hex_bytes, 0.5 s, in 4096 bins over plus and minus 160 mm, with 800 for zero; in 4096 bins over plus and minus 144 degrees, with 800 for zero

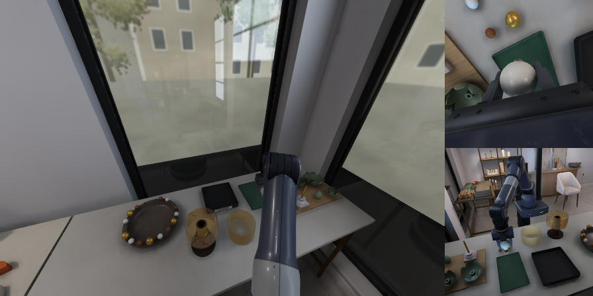R 246 662 643, -1 100 -1, -98 -1 -18, 54. Base. Camera 775, 0 50 87, 100 0 0

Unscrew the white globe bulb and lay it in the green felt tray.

73E6849938027FB9448FD800800800
